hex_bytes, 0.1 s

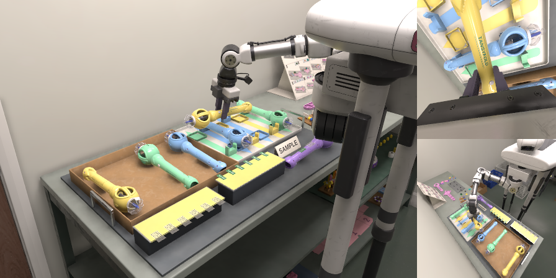R 44 529 1228, -13 98 12, 55 18 -82, 30. Base. Camera 663, 0 46 89, 100 0 0

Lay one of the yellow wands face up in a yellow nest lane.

8FC7898188CE8999E1D53800800800
